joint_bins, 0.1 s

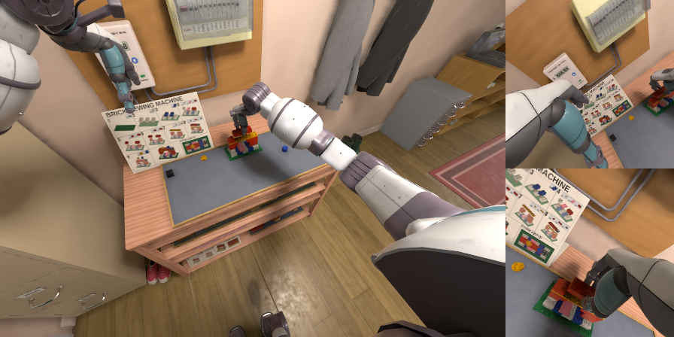R joints 59 33 -41 89 34 -71 28, 830 -207 924, 0 0 -100, 100 10 0, 25, tips 22 36 153, 34 82 154, 9 82 154. L joints 87 39 -49 115 52 -105 55, 688 129 1250, 0 0 -100, -100 0 0, 119, tips 22 14 152, 30 -130 154, 6 -130 154. Torso joints 528. Camera 150 -25 1497, 59 -21 -78, -33 -94 0

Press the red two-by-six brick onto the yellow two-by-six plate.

126 129 129 129 128 132 128 22 128 128 128 128 128 128 128 128 128 128 128 128 128 128 128 128 255 128 128 128 128 128 128 128 128 128 128
